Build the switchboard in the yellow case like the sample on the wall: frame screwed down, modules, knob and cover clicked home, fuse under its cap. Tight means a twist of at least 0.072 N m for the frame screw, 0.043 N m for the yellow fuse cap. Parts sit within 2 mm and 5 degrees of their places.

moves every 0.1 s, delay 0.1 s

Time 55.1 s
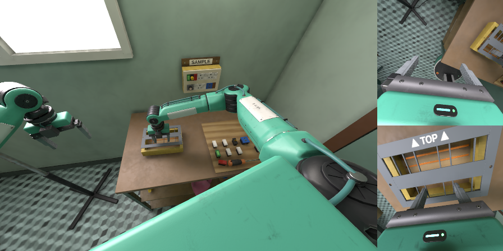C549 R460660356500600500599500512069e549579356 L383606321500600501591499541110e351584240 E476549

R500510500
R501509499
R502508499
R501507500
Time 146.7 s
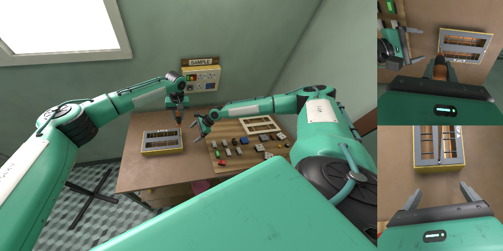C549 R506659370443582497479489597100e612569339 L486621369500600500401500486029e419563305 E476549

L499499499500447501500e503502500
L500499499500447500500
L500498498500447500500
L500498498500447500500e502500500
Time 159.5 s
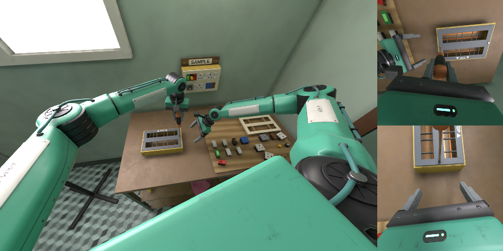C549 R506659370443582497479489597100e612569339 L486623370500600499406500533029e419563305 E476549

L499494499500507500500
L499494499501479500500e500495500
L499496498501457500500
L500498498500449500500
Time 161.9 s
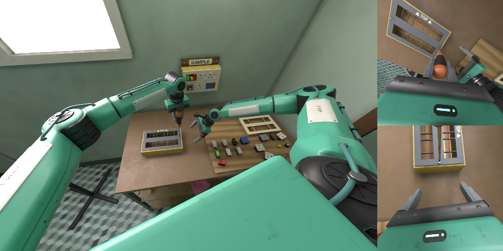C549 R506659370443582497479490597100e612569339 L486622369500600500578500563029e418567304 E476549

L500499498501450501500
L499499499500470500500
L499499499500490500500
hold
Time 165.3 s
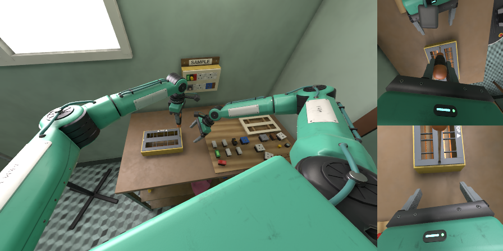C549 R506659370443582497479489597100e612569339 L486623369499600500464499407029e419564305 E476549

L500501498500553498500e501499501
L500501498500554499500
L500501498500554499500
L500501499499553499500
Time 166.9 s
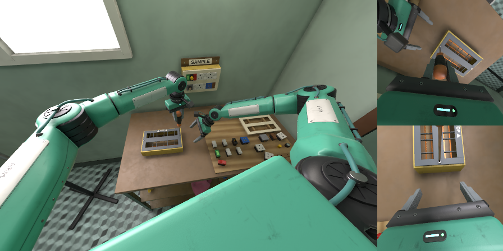C549 R506659370443582497479490597100e612569339 L486622369500600500421500439029e419563305 E476549

L500499498500447500500
L499499498501447501500e503500501
L499499498500448501500
L500499498500447500500
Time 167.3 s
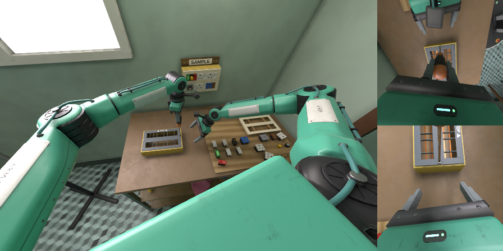C549 R506659370443582497479489597100e612569339 L486622369500600500501500400029e419564305 E476549

L499499499500447500500e502502500
L499499499500447500500
L499498498501447500500
L500499498501447501500e501502499
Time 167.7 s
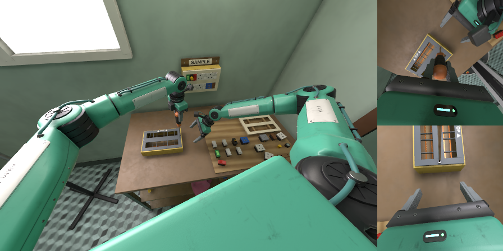C549 R506659370443582497479490597100e612569339 L486622369500600500573500432029e418565304 E476549

L499498499500447500500
L500498499500446500500
L499499498500447500500e502503500
L499499498500448500500
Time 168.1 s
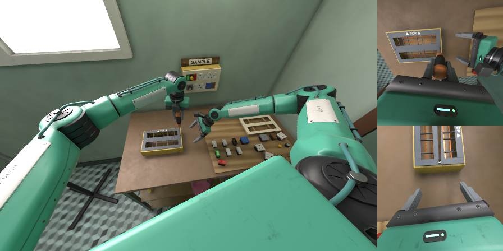C549 R506659370443582497479490597100e612569339 L486621369500600500600500508029e419566304 E476549

L499499498500447500500e503501501
L500499498501447500500
L500498498501447501500
L500499498500451500500
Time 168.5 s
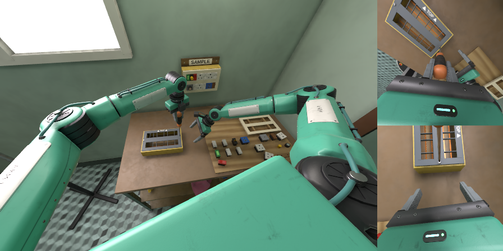C549 R506659370443582497479490597100e612569339 L486622369500600500570500571029e419566304 E476549

L500499499500469500500
hold
hold
hold
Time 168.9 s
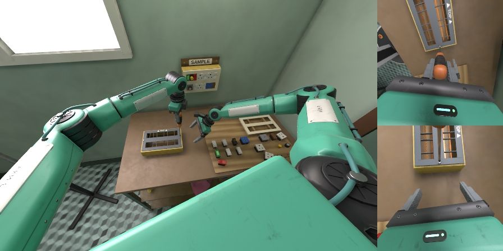C549 R506659370443582497479490597100e612569339 L486622369500600500530500595029e419568304 E476549

hold
L499499498
hold
hold
L499498498500499500500
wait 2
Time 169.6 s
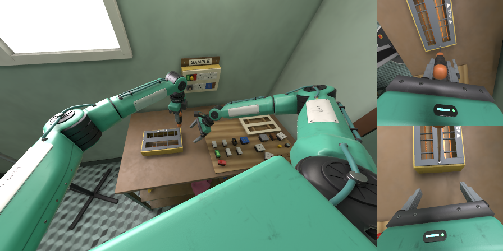C549 R506659370443582497479489597100e612569339 L486622369500600500529500596029e419568304 E476549

L500499499
hold
hold
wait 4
L499501498e501498500
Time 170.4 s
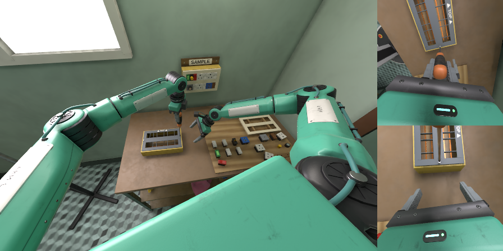C549 R506659370443582497479490597100e612569339 L486622369500600500529500596029e419568304 E476549

L498503498
L498504498
L499504498500504500500
L499503498500523500500
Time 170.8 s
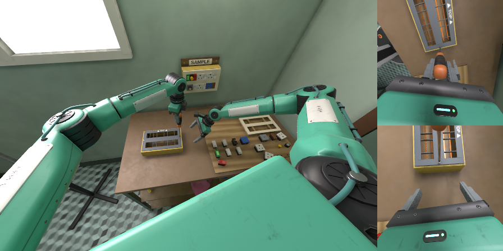C549 R506659370443582497479489597100e612569339 L486623369500600500530500595029e419568304 E476549

L499503499500543500500
L499502499500551500500e502498501
L499502499500554500500
L499502499500554500500
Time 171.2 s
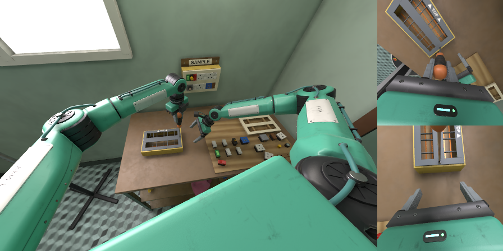C549 R506659370443582497479489597100e612569339 L486623369500600500581500559029e418567305 E476549

L500502499500554500500e502498500
L500502499500554500500
L500502499500554499500
L499502499500553499500e500497500
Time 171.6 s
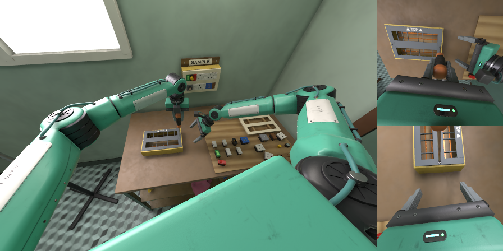C549 R506659370443582497479489597100e612569339 L486623370500600500598500480029e419566305 E476549

L500502499500553499500
L500502499500554500500
L500502498500554500500
L499502498500554499500e502500501
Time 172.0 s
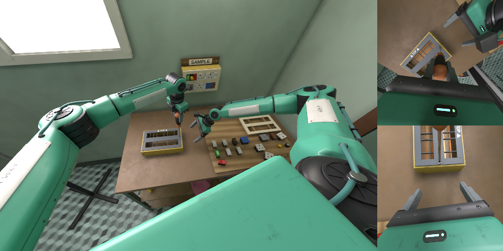C549 R506659370443582497479489597100e612569339 L486623370500600499552500415029e419565305 E476549

L499502498500553499500
L500502498500554499500
L500502499500554499500e503500501
L500502499500553499500
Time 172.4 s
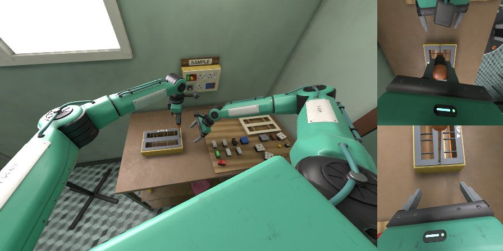C549 R506659370443582497479489597100e612569339 L486624369500600500483500401029e419565305 E476549

L500502498500554499500
L500502498500554499500e501499500
L500502498500554499500
L500502498500553499500
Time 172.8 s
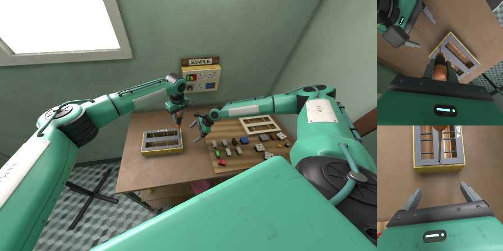C549 R506659370443582497479489597100e612569339 L486623369500600500416500446029e419563305 E476549

L500502498500553499500
L500502498500554499500e501500500
L500501498500550499500
L500498499500531500500
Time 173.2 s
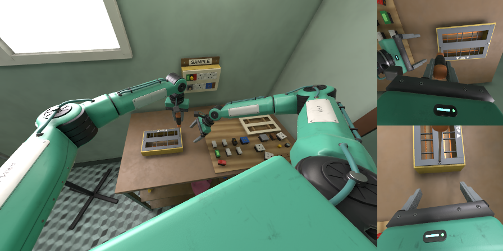C549 R506659370443582497479489597100e612569339 L486623369500600500406500533029e419562305 E476549

L500494499500508500500
L499493498500481500500
L499496498500461500500e503499501
L499499498500453500500e502500500
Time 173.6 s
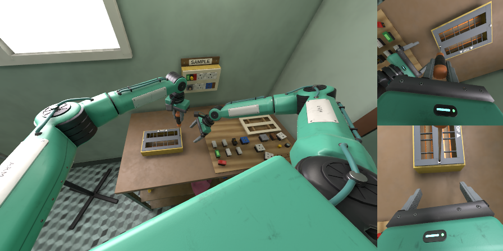C549 R506659370443582497479490597100e612569339 L486622369500600500404500529029e418562305 E476549

L499499499501453500500
L500499499501452500500
L500499498500452501500e505502501
L500498498500452501500
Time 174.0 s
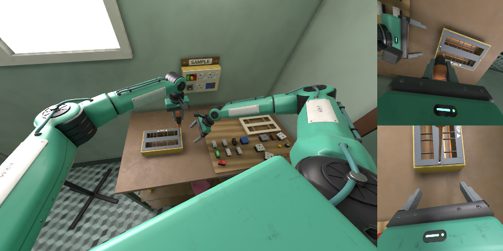C549 R506659370443582497479489597100e612569339 L486622369500600500406500466029e418563305 E476549

L500498499500452500500e502499500
L499499498500452500500
L499498498500452500500
L499499498500452500500
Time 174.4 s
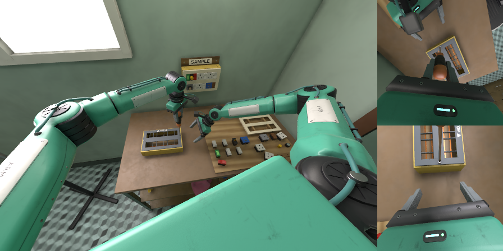C549 R506659370443582497479490597100e612569339 L486621369500600500454500411029e418562305 E476549

L499499499500452500500e502500500
L500499499501452501500
L500498498501452501500
L500499498500452500500
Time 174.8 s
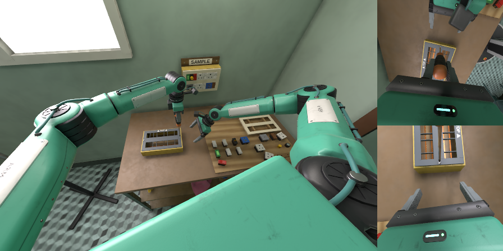C549 R506659370443582497479489597100e612569339 L486622369500600500535500406029e418563305 E476549

L499499499500452500500e504502501
L499499498500452500500
L499499498501456500500
L499499498500472500500
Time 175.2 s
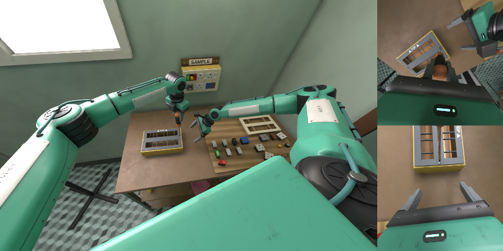C549 R506659370443582497479489597100e612569339 L486622369500600500589500454029e418564304 E476549

hold
hold
hold
hold
hold
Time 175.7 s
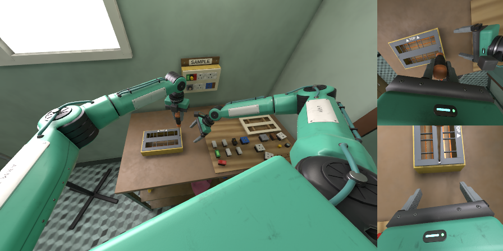C549 R506659370443582497479490597100e612569339 L486622369500600500595500469029e418565304 E476549

hold
L500501499501499500500
L500503499
L499504499500500500500
L499503499500504500500
L499502499500523499500e501499500
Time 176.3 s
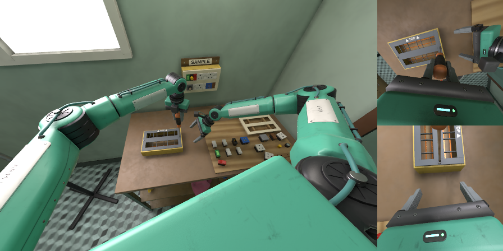C549 R506659370443582497479489597100e612569339 L486623369500600500595500470029e419565305 E476549

L499502499500543499500
L500502499500552500500
L500501499501554500500e503499501
L500501499501554499500
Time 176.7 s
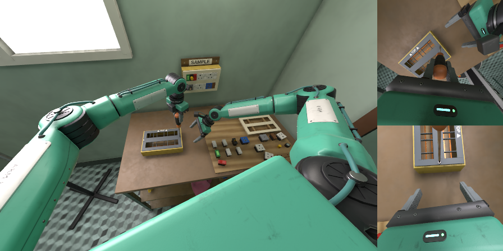C549 R506659370443582497479489597100e612569339 L486624370500600499565500424029e419565305 E476549

L499501499500554499500
L500501499500554499500e503499501
L500501499500554499500
L500501498501554499500
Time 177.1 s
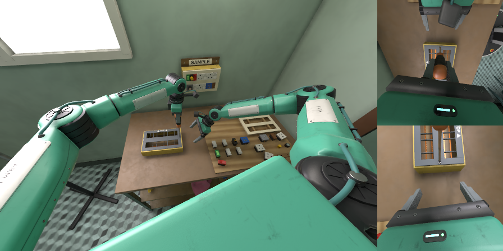C549 R506659370443582497479490597100e612569339 L486623370500600499478499402029e419564305 E476549

L500501498501554499500e500498500
L500501499500555499500
L500501499500551499500
L500501498501532500500
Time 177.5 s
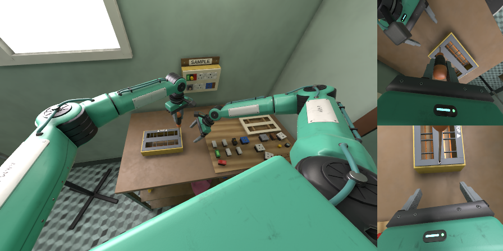C549 R506659370443582497479489597100e612569339 L486623370500600499414499449029e419563305 E476549

L499501498501512500500
L499501499
hold
hold
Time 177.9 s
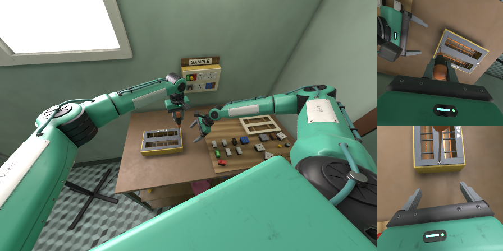C549 R506659370443582497479489597100e612569339 L486623370500600499406500465029e419563305 E476549

hold
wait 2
L499501499500520499500
L499501499500537499500e501499500
L500501498501527500500
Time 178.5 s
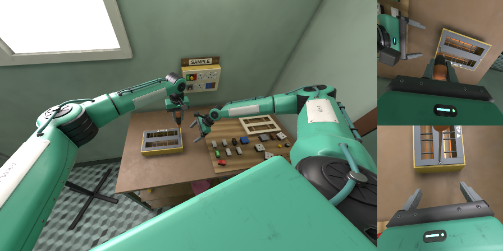C549 R506659370443582497479489597100e612569339 L486623370500600499400500491029e419562305 E476549

L500501498501511500500
hold
hold
hold
hold
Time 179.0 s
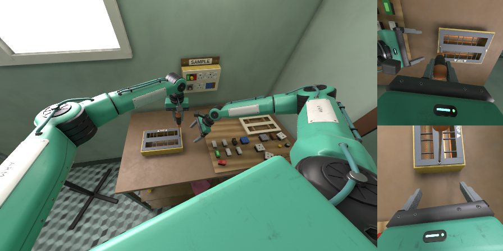C549 R506659370443582497479489597100e612569339 L486623369500600500400500499029e419562305 E476549

hold
R502489499499499501460 L500501499500496500500
R504476500498498501460e507492496 L500500499500491500500
R507463501498497502460e510487494 L500495498501493500500
R508454501498496503473e514485491 L499489498
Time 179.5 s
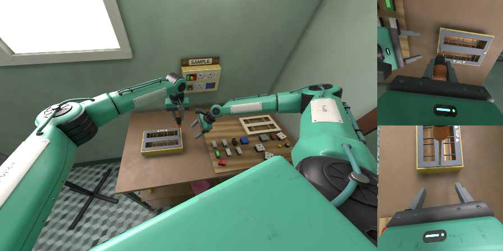C549 R508650371441581493477491597059e616566337 L486623369500600500400500491029e419562305 E476549

R510449499497495503500 L499484498
R510447495496495503500 L500485498500496500500
R509449484496495503500 L500491499500477500500
R507455472496495503500 L499497499500458500500
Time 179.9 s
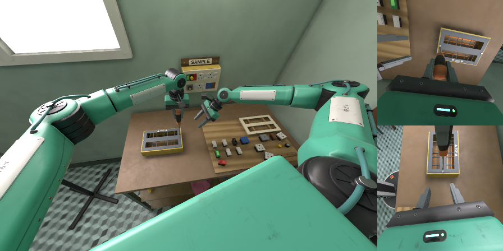C549 R512630370439578486471495596050e621561333 L486618369500600500402500483029e418560305 E476549

R504464461496495504500 L499499498500451500500e503500501
R501473452497495504500 L499499498500449500500
R500479450497495503500 L500498498500449500500
R500482452496495503500 L500498499500449501500e504501500
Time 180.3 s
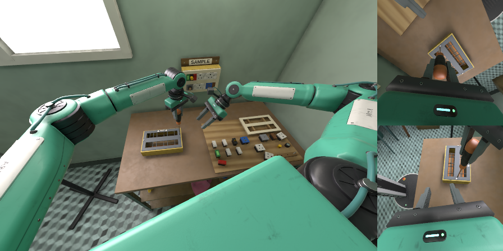C549 R513615352436574478465497594050e630558324 L486618369500600500440500420029e418560305 E476549

R499487463497496502500 L499499499500449501500
R499492475498498501500 L499499499501448500500
R499496486 L499500499501449500500e502500501
R499498495499499501500 L499498498499452500500
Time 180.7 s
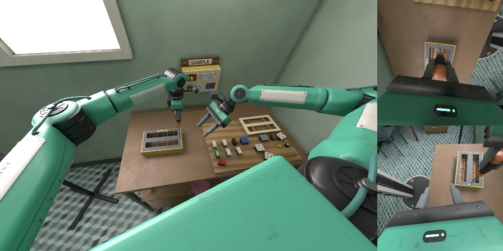C549 R513610338435571472461500592050e634558319 L486618370500600500525500403029e418560305 E476549

L500491497497465499500
R500500499 L501485496495478497500
L502483493494483496500
L502483490494484496500
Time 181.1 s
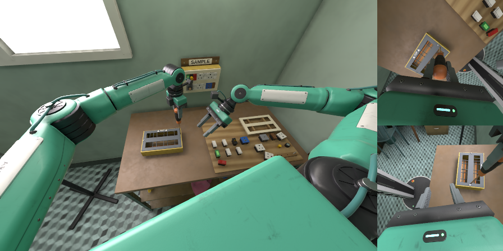C549 R514610338435570471460500592050e634558318 L486613368505600494563492422029e418560305 E476549

L503486486494485495500
L504490483494484494500e491502498
L505496482495484494500
L506499481495484494500
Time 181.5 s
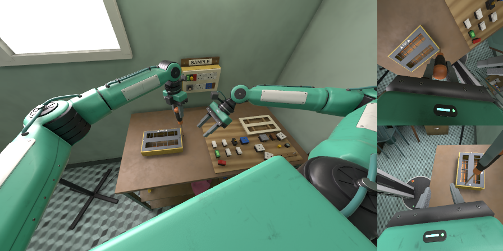C549 R514611338435570471460500592050e634558319 L489610362515598488578480441029e413561303 E476549

L506501480495484493500
L506501481496484493500
L505502481497484493500
L505501482497484492500
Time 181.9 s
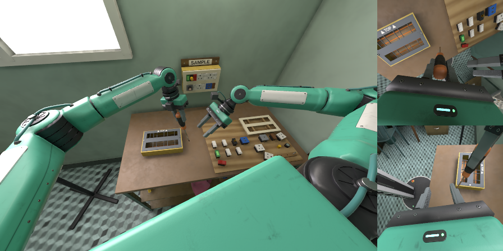C549 R514611338435570471460500592050e634558319 L491611354529595487588469464029e405567300 E476549

L506501482497484492500e480512490
L506501482498485492500
L505500483499485492500
L505500483499484492500
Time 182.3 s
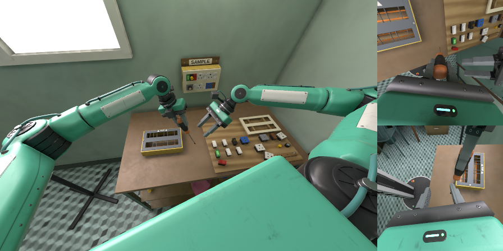C549 R514610338435570471460500592050e634558319 L494611347543590493589457487029e396572295 E476549

L505501483499484492500
L505502483500484492500
L505501484501484492500
L505501484501484492500
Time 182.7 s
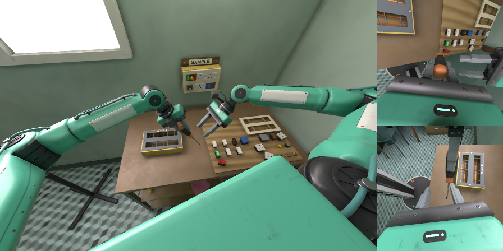C549 R514610338435570471460500592050e635558319 L496612341552585504585447506029e390577291 E476549

L505501484502484492500
L504501485502485493500e487509488
L504500485502486493500
L503500487502487494500
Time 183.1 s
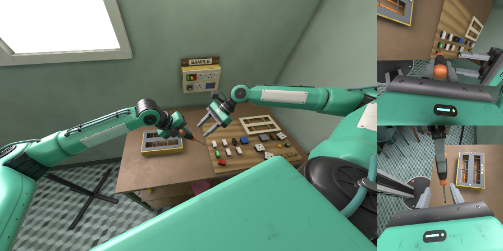C549 R514610338435570471460500592050e635558319 L499612335559578519575438524029e383582285 E476549

L501500492502492496500
L500499497
hold
hold
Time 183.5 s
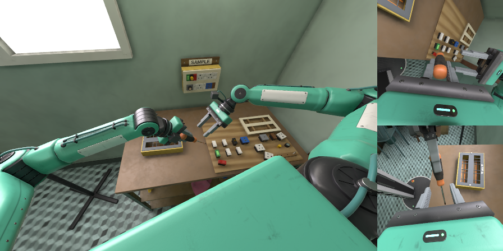C549 R514610338435570471460500592050e635558319 L499613332561575527569434530029e381585282 E476549

hold
hold
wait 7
R493505496
R487512493e491499513
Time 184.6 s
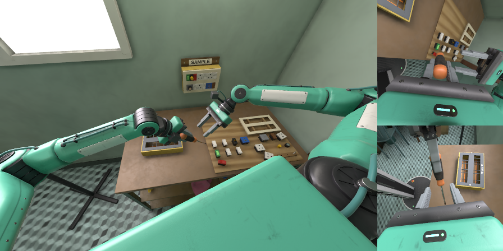C549 R513611338435570472460500592050e635558319 L499613332561575527569434530029e381585282 E476549

R484516491
R483516492
R485516492
R488512493 L500499498
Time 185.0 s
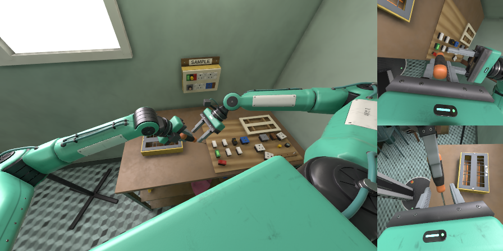C549 R506619335435570471460500592050e629559326 L499612332561575527569434530029e381585282 E476549

R493506495
hold
hold
R500499498501500500460
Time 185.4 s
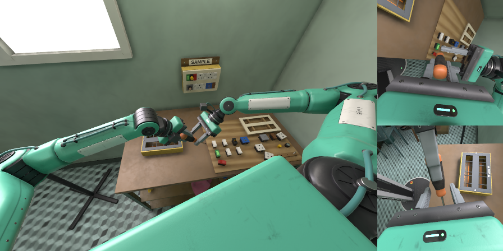C549 R504621334435570471460500592050e627559327 L500613332561575527569434530029e381585282 E476549

R499499498501500500460
R499499499500500499460
R500499499500500499473
R500500499500500500500
